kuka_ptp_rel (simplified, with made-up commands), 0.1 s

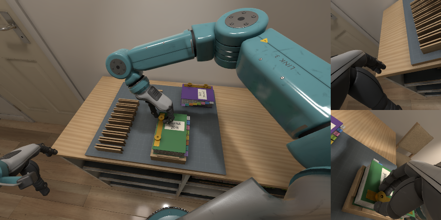R joints 108 15 -108 85 115 -107 -152, 448 -130 119, 0 0 -100, -76 -65 0, 23, tips 15 28 124, 23 66 125, 6 66 125. L joints 25 31 -12 144 27 -114 35, 411 236 102, -8 0 -100, -100 0 8, 96, tips 15 12 123, 21 -106 124, 4 -106 125. Torso joints 220. Base. Head -23 50. Camera 175 -31 509, 59 -25 -77, -39 -92 0

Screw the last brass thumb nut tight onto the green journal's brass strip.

R: PTP_REL {A1 -0.20, A2 0.02, A3 0.06, A4 -0.37, A5 0.28, A6 0.05, A7 0.41}
R: GRIP(20.7)
R: SET_thumb({thumb_x -0.1, thumb_y 2.2, thumb_z 0.0})
R: SET_index({index_x 0.1, index_y -1.2, index_z 0.1})
R: SET_middle({middle_x 0.0, middle_y -2.9, middle_z 0.0})
L: PTP_REL {A1 0.04, A2 -0.02, A3 -0.06, A4 0.05, A5 -0.04, A6 -0.08, A7 0.04}
